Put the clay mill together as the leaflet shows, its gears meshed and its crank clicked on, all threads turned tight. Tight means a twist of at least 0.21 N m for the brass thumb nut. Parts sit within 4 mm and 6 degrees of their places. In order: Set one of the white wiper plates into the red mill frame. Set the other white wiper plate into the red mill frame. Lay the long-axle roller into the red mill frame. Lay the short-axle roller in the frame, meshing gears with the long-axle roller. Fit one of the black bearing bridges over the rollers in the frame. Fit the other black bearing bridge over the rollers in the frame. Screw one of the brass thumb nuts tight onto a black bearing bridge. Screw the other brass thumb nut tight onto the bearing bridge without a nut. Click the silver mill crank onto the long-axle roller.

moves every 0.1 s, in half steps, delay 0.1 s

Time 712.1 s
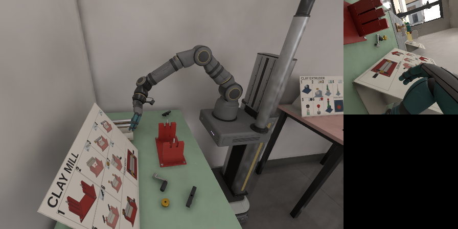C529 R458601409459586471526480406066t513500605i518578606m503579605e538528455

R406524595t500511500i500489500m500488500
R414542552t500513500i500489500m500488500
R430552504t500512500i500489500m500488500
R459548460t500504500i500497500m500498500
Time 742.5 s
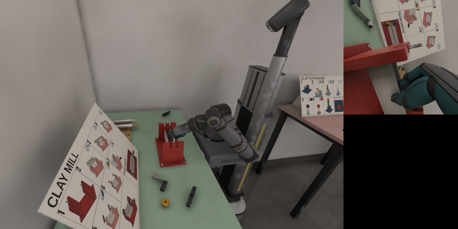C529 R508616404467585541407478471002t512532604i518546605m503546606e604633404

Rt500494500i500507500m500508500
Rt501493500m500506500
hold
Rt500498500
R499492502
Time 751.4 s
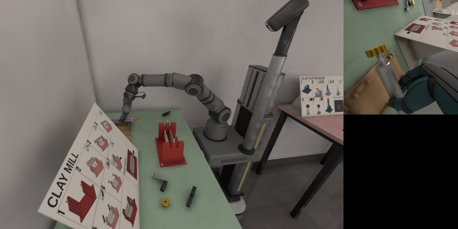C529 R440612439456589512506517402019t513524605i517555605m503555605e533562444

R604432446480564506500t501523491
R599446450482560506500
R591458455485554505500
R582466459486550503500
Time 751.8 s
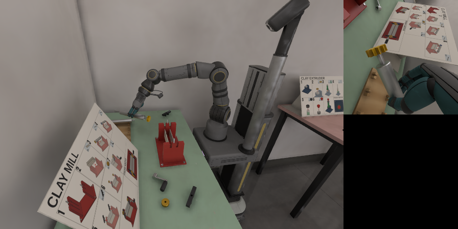C529 R459599429459589519466504406019t514524604i517555605m503555605e559546446

R577468456484548507500
R576466453485548509500
R583464450485552512500t500523492
R593464449485558512500
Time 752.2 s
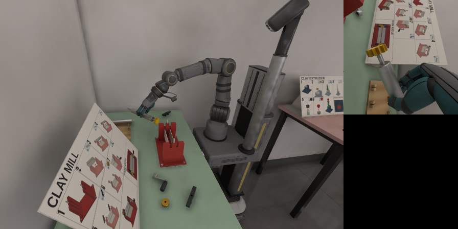C529 R472594422461589523441495419019t514524604i517555605m503555605e573542465

R599470446484564514500
R602474445483566516500
R602484445484568518500
R602492445484566518500
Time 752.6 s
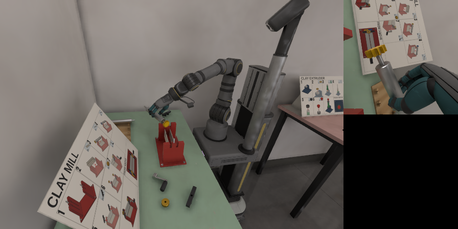C529 R489589413463589528418483446019t513524605i517555605m503555605e584543468

R595508448485562517500
R585524454486556515500
R562542468491542511500
R538554481494526506500
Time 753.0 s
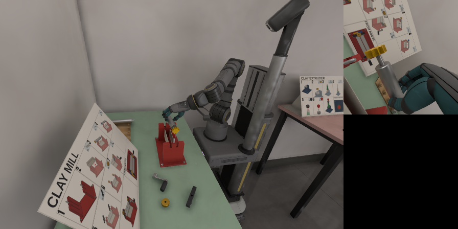C529 R504590405464588532408471475019t513524605i517555605m503555605e586542464

R516546493499514502500
R503528499500506500500
hold
hold
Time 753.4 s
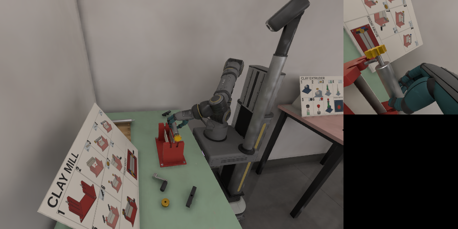C529 R509598402465587534406468487019t513524605i517555605m503555605e583542460

hold
R499498502t500523492m500490496
hold
hold
hold
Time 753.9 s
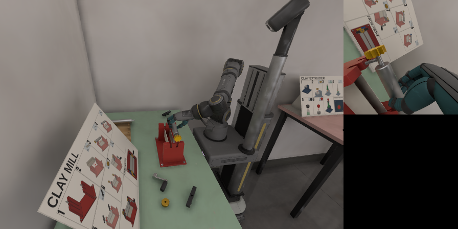C529 R509598402465587534406468487019t512524605i517555605m503555605e583542460

R499500502503498499500
R499504502506496499500
R499508502507494500500
R499510502507494500500
R499510502
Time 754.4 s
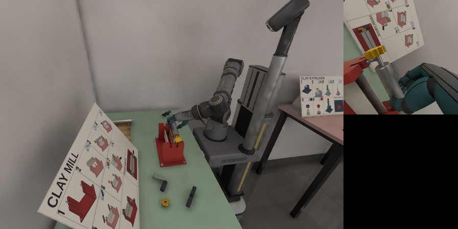C529 R509599402465587536406469484019t512524605i517555605m502555605e583542460

R499512502
R499514502
R497514501
R497518501
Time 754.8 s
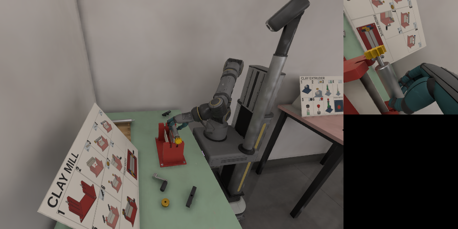C529 R509601402464586537407469482019t512524605i517555605m502555605e582542459

R497520501
R499526502
R499528502
R499530502
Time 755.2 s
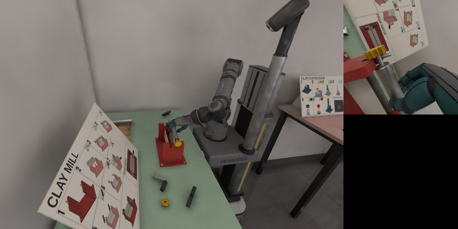C529 R509604402464586537407469482019t512524605i517555605m502555605e581542458

R500528500
R500520500
hold
R499502502
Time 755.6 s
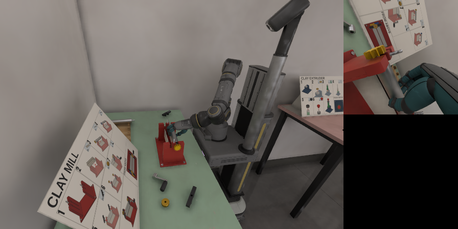C529 R509609402464586537407469482019t512523605i517555605m502555605e580542456

hold
Rt500523492i501487496m501489496
Rt499518495i500490497m501492497
Rt500506499i500496499m500497499
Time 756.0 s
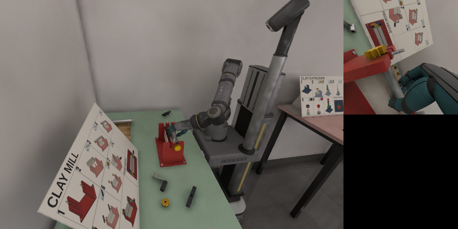C529 R509610402464586537407469482019t512523605i518555605m503555605e580542456

Rt500499500i499501500m500501500
Ri499502500m500502500
Rt500499500i500502500m500502500
Rt500498500i500502500m500502500
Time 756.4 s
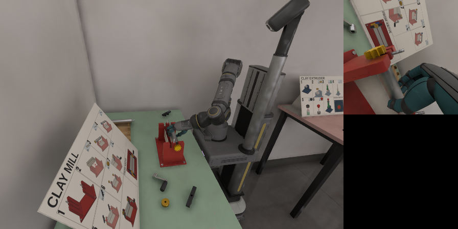C529 R509610402464586537407469482023t512521605i517557605m503557606e580542456

Rt500494499i500505500m500505500
Rt500494499i500506500m500505500
Ri501504500m501504500
Rt501499500
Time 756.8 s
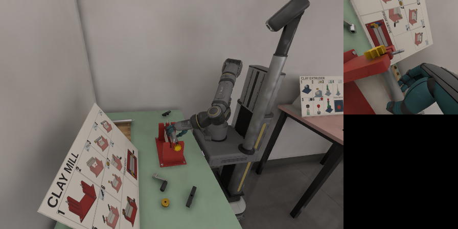C529 R509610402464586537407469482033t512516604i517562605m503561606e580542456

hold
R497492501
R497482501
R499470502
R499468502
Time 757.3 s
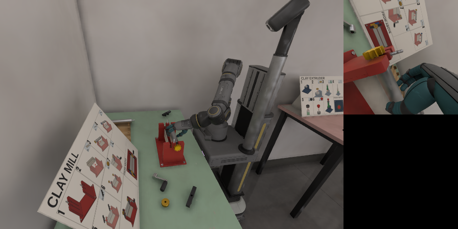C529 R509609402464586537407469482034t513516604i518563605m503563606e580542456

R499474502
hold
hold
hold
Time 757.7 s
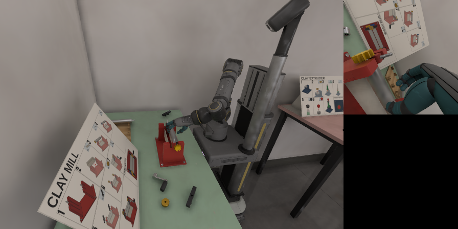C529 R509604402464586537407469482034t513516604i518563605m503563606e581542458

hold
R489482507497504501500t500496500i500503500m500504500
R476464516493510503500
R451452533487522506500t500497500i500503500
R427456549481532512500
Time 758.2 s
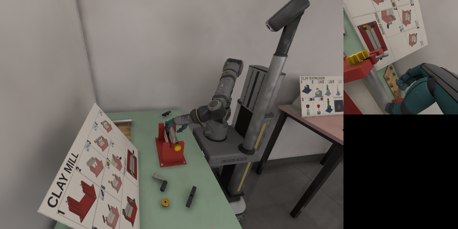C529 R507602403465586537406468484039t513514604i518565605m503565606e582542459

R404468565475542513500
R388480574472550515500
R381492579469554516500
R379502583469554516500
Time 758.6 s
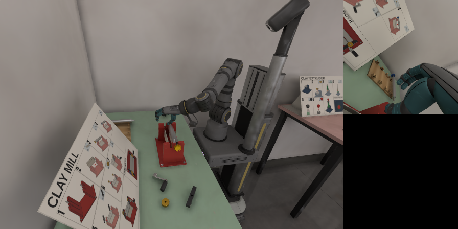C529 R496596411466588534407463505041t513513604i518566605m503566606e579542457

R380510581470554514500
R380514581470554514500
R380520581473556514500
R380524581473556514500
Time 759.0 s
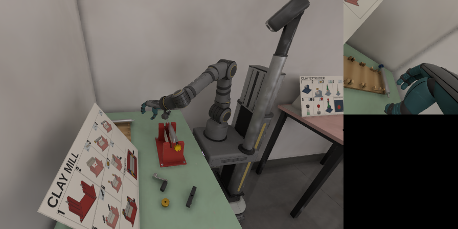C529 R474597426469591527420460544041t513513604i518566605m503566606e569543452

R381528579471556513500
R382532577471554513500
R383536579472554511500
R384540577473554509500
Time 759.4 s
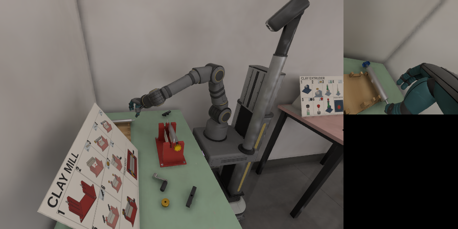C529 R454601439471593522442465574041t513513604i518566605m503566606e552548446

R392546572476550509500
R402548564477546507500
R425550550482536506500
R447548536488526504500
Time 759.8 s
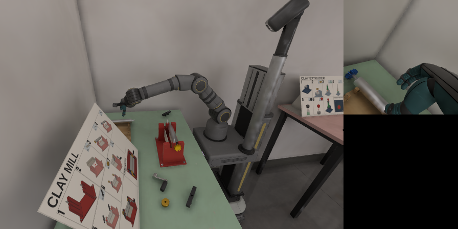C529 R437607450473595518466473590041t513513604i518566605m503566606e533561444

R472534518
hold
hold
hold
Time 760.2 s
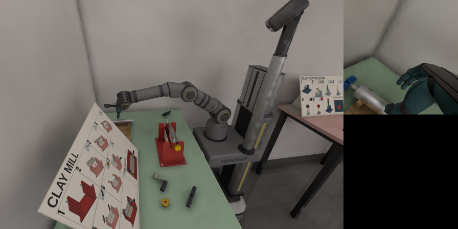C529 R429615456473595515480479596041t513513604i518566605m503566606e525571444

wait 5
R501512498498500499500
R500526496
R500546496
R499554497
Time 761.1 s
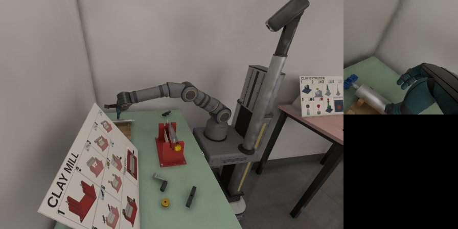C529 R429616455473595515480480596041t513513604i518566605m503566606e525571444

R500552500
R500542500
R502526501
hold
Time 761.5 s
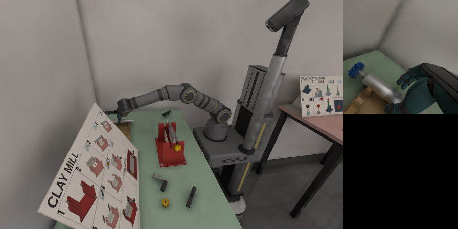C529 R429624455473595514480480596041t513513604i518566605m503566606e524573443

hold
hold
Rt500504500i500497500m500497500
Rt500506500i500495500m500494500
hold
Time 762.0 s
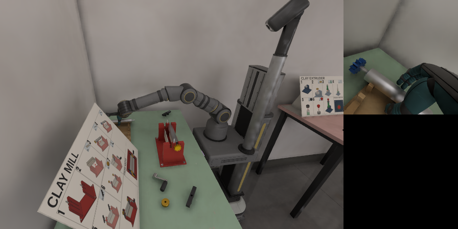C529 R429626455473595514480480596040t513513604i518566605m503566606e524573443

Rt500505500i500495500m500494500
Rt500504500i500495500m500494500
Rt500504500i500495500m500494500
Rt500504500i500495500m500494500
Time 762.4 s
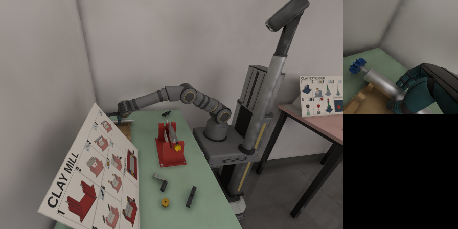C529 R429626455473595514480480596029t513519605i518560605m503560606e524573443

Rt500504500i500495500m500499499
Rt500501500i500499500m500498499
Rt500509498i500495499m500496498
Rt501517494i499490496m500492497
Rt502522492i499485495m500490497
R500496500
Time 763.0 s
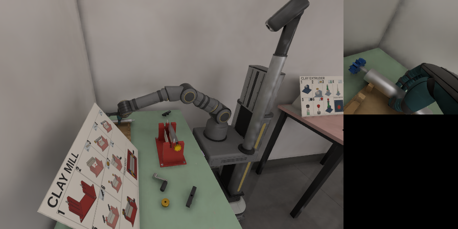C529 R429627455473595514480480596020t513523604i518555605m503556605e524573443

R500476500t502522492
R503454499499498497500m501490496
R518436494501488491500
R535432489501474479500
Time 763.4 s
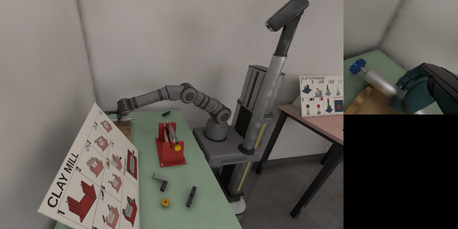C529 R429623455474595514479480596019t513524604i518555605m503555606e524573443

R552436480500462469500
R561442477499452464500
R568450474496448460500
R570454475493446458500
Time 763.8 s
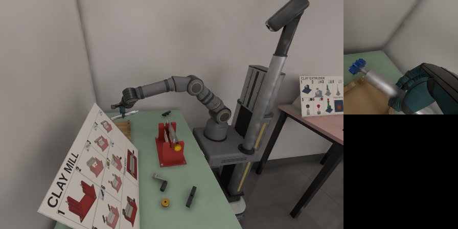C529 R438613451487599510456486589019t513524604i518555605m504555606e531563446

R571458473490446459500
R570462475487446459500
R569466472484446462500
R569468472481446462500
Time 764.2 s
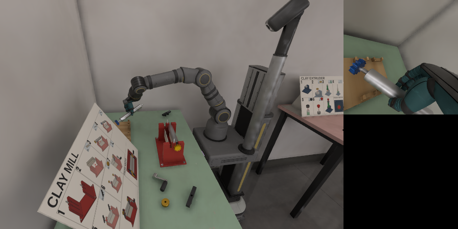C529 R450606446509600504429503570019t513524604i518555605m504555606e541554451

R569470472478446463500
R571472473475448464500
R570474475471448463500
R569476472468450464500
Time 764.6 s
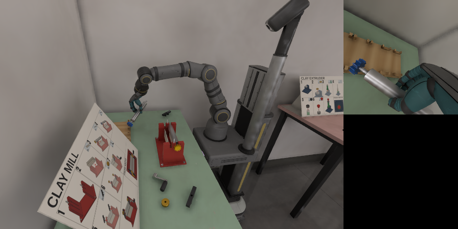C529 R463601441529596498414527543019t513524604i518555605m504555606e548549455

R568478474465450465500
R566482473464452466500
R562486475465456469500
R556492478467462473500
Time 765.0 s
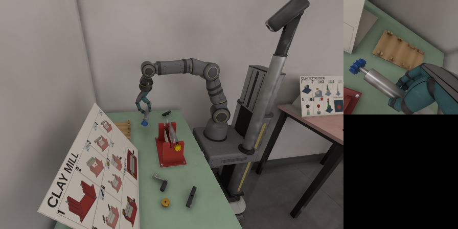C529 R474598437546588492413547515019t513524604i518555605m504555606e551547458

R543498484473472479500
R531504488481480486500
R516506493488490493500
hold
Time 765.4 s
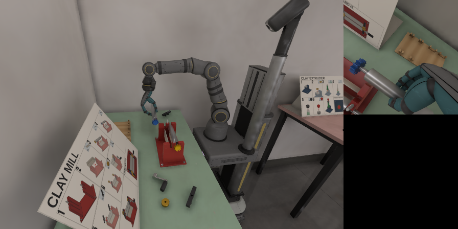C529 R482597433559580489419558490019t513524604i518555605m504555606e553547460

hold
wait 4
R501500503
hold
hold
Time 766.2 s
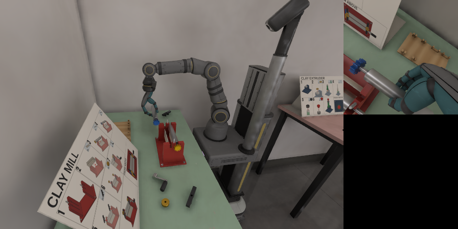C529 R483598433560579488420559487019t513524604i518555605m504555606e553546460

R499498502
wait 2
B499504500
B495515500
B490530500
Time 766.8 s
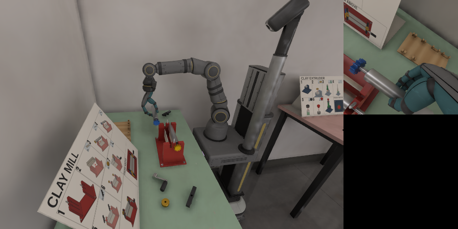C529 R483598433560579488420559487019t513524604i518555605m504555606e553546459

B485544500
B483553499
B482557499
B482554499
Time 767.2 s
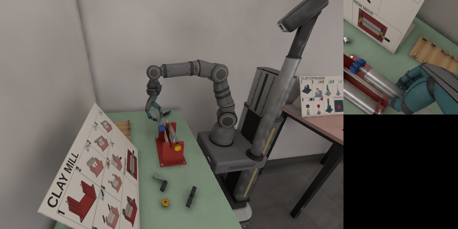C529 R491598419560579488420559487019t513524604i518555605m504555606e561546446

B485545500
B490530500
B495514500
hold
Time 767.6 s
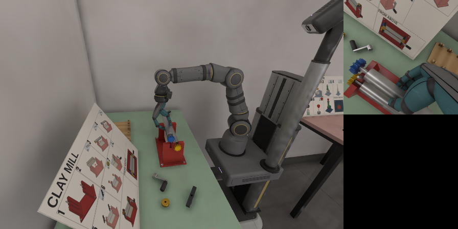C529 R501598402560579488420559488019t513524604i518555605m504555606e570546429

R497498505498500499500
hold
hold
hold
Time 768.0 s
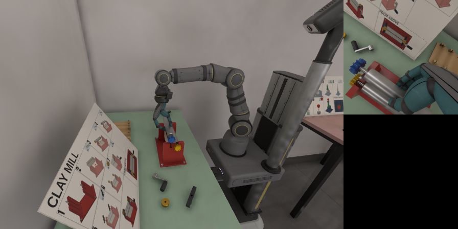C529 R501598402560579488420559487019t513524604i518555605m504555606e571546428

hold
R499504502497500501500
R501510503496498500500
R501516503494498499500
R501516503
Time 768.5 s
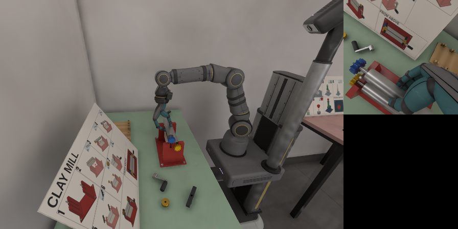C529 R501599402560579487420559486019t513524604i518555605m504555606e571546429

R500516500498500499500
R499516502501500498500
R497520501502500497500
R497524501501500494500
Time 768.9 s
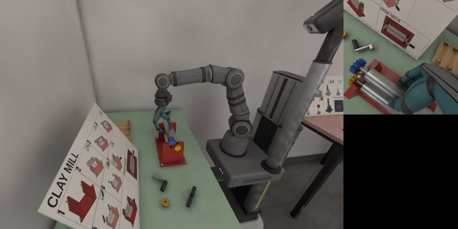C529 R501602402561578486421559485019t513524604i518555605m504555606e570547429

R498526499501500491500
R500524500502500489500
R499522502502500489500
R497520501502500489500
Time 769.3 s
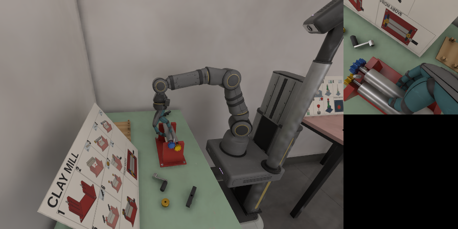C529 R501606402565575487424564486019t513524604i518555605m504555606e568548429

R497520501
R499518502
R499512502501500498500
hold
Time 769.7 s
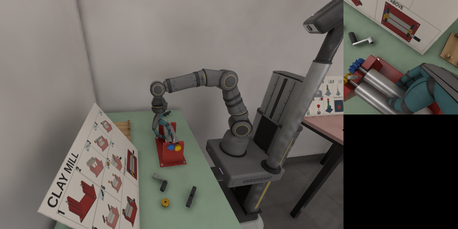C529 R501609402568572487427566486019t513524604i518555605m504555606e565549429

hold
R502504501
Rm500492497
R502502501
R502490501500500504500
R502476501498500508500
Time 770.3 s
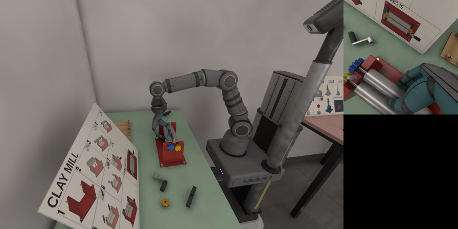C529 R501610402568572488427567486019t513523604i518555605m503555606e564550429

R502458501498500511500
R502448501497500512500
R502446501497500512500
R502452501497500512500
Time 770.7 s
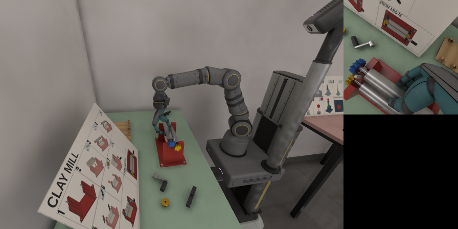C529 R501603402564576487423562486019t513524604i518555605m503555606e567548429

R500466500
hold
hold
hold
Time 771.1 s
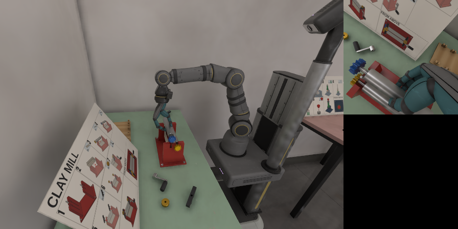C529 R501598402560578486420559485019t513524604i518555605m503555606e571546429

hold
R499506502501502498500
R499514502
R499524502
R500526500501500498500
R500528500500500496500
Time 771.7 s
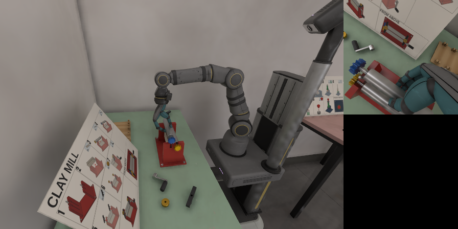C529 R501600402561578486421559486019t513524604i518555605m503555606e570547429

R498526499502500492500
R497526501502500492500
R497524501504500490500
R499522502502500489500
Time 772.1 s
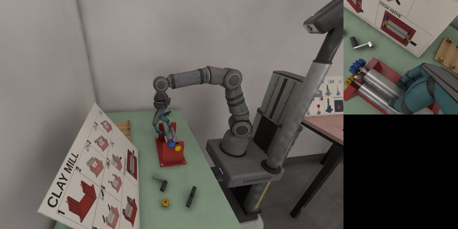C529 R501605402563576487422562487019t513524604i518555605m503555606e568548429

R499518502502500489500
R499518502
R499516502
R500512500
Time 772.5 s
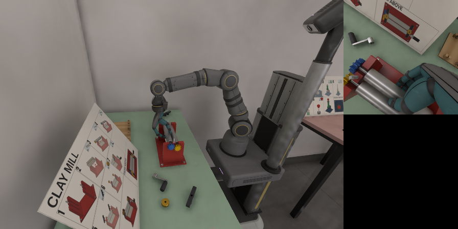C529 R501608402568573488426566487019t513524604i518555605m503555606e565549429

hold
hold
hold
Rt501511497i500493498m500496499
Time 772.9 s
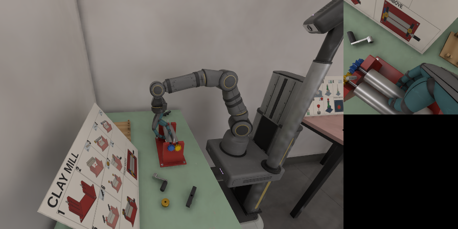C529 R501610402568572488427567488019t513523604i518555605m503555606e564549429

Rt500499500i500499500m500499500
Ri500501500m500501500
Rt500499500i500502500m500502500
Rt500498500i500502500m500502500
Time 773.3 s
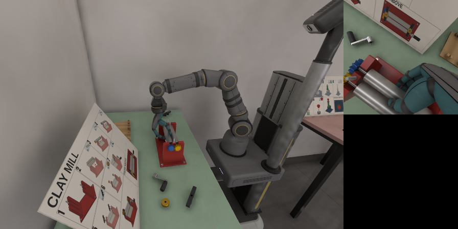C529 R501610402568572488427567488022t513522604i518556606m503556606e564550429

Rt500497500i500503499m500502499
Rt500493501i500505500m500505499
Rt500492501i500504500
Rt500492501m500503500
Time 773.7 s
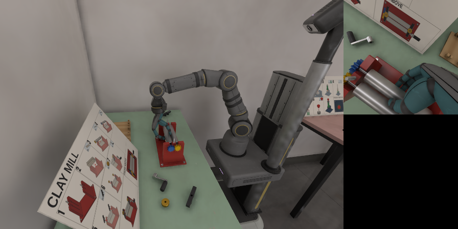C529 R501610402568572488427567488025t513522604i518559605m503559606e564550429

Rt500491501
R499498502t499492501
R492490502
R481480505t499499500
